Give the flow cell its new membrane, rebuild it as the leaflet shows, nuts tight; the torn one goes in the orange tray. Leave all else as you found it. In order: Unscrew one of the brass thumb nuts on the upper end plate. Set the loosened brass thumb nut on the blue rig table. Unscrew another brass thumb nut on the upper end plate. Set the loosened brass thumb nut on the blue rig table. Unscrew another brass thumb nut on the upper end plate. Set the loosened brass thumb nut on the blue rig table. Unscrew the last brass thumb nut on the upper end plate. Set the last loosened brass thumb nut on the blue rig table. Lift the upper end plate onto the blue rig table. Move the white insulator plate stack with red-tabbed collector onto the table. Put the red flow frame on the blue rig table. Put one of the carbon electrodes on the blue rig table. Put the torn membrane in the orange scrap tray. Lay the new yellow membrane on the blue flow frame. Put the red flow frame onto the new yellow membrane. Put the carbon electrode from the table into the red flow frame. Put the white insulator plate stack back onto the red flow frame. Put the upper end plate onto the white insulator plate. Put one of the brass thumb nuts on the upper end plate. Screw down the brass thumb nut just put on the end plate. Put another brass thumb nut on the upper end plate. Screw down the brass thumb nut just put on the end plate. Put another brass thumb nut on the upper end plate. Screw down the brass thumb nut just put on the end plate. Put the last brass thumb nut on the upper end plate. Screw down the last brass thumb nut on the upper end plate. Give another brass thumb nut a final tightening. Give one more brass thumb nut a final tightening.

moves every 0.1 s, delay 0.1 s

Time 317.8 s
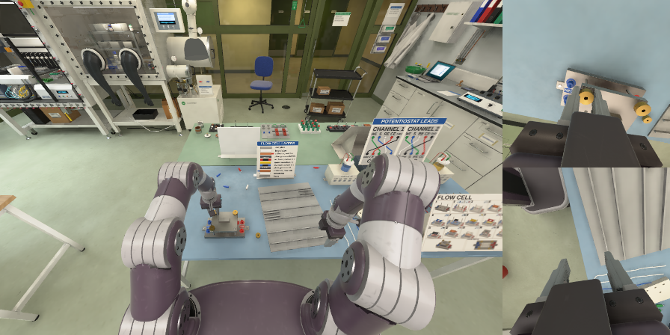C544 R578678325500600500498500600065e566557297 L453697364500600500600500498024e453583323

L499499501500558501500
L499499501501557500500
L499499500501558500500
L499499500501558501500
L499499500501558501500
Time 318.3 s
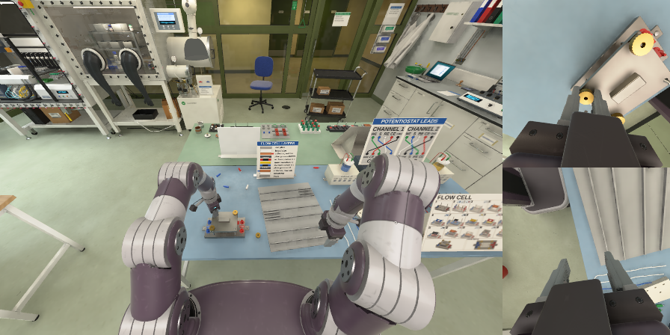C544 R578678325500600500498500600065e566557297 L453697364500600499543499410024e453584323

L499499500501559500500
L499499500501557500500
L499499500501558500500
L499499500501550500510
L499499500501509500508
